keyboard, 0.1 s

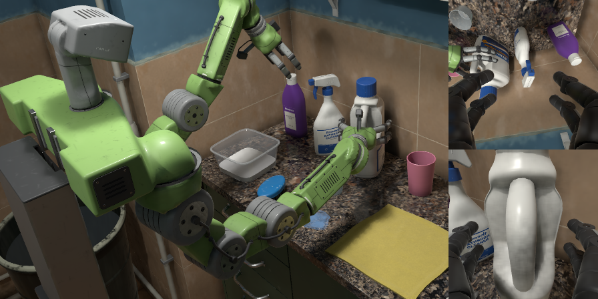R 299 845 1484, 34 21 92, 94 0 -35, 118, tips 18 -67 147, 18 67 147, -18 67 147, -18 -67 147. L 85 630 1536, 44 85 30, -37 -13 92, 78, tips 18 47 147, 18 -47 147, -18 -47 147, -18 47 147. Camera 1902, -7 50 86, 99 14 0

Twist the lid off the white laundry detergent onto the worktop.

R> d1 f1 w5 x18 thumb 0 4 0 index 0 -5 0 middle 0 -5 0 ring 0 5 0
